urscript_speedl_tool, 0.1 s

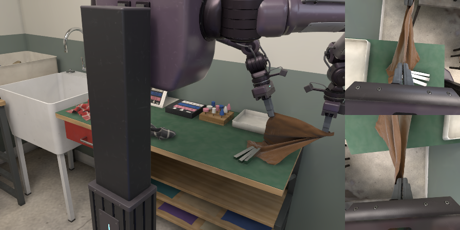R 566 427 920, -1 100 0, 54 0 84, 2. L 402 407 1029, 35 91 -23, -55 0 -84, 2. Base. Camera 1404, 1 38 92, 100 -2 0

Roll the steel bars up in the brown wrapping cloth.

speedl(in_tool([0.011, 0.028, -0.029, 0.00, 0.00, 0.00]), a=5) # right
rq_move(253) # right
speedl(in_tool([-0.010, -0.025, -0.026, 0.11, -0.02, -0.05]), a=5) # left
rq_move(242) # left
set_base([0.000, 0.000, 0.00])
